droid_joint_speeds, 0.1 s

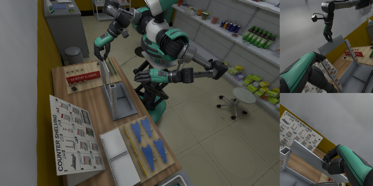R joints 118 -1 -86 84 70 -93 85, 475 148 1153, 8 0 -100, 100 -3 8, 0, tips 15 40 125, 23 54 125, 7 54 126, -10 43 56, -22 42 50. L joints 115 138 -94 136 135 -55 -41, 303 346 1097, 35 -40 -85, -75 43 -51, 96, tips 15 12 123, 21 -106 124, 4 -106 125, -13 -107 122, -28 -104 102. Torso joints 265. Base. Camera 599 776 1582, -35 -56 -75, -89 44 9

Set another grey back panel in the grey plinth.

[-0.03, -0.06, -0.02, -0.08, 0.02, -0.02, -0.06, 1.00, 0.000, 0.000, 0.000, 0.000, 0.000, 0.000, 0.000, 0.000, 0.000, 0.000, 0.000, 0.000, 0.000, 0.000, 0.000, 0.00, 0.00, 0.00, -0.01, 0.00, 0.00, 0.00, 0.00, 0.000, 0.000, 0.000, 0.000, 0.000, 0.000, 0.000, 0.000, 0.000, 0.000, 0.000, 0.000, 0.000, 0.000, 0.000, 0.000, 0.000, 0.000, 0.00]
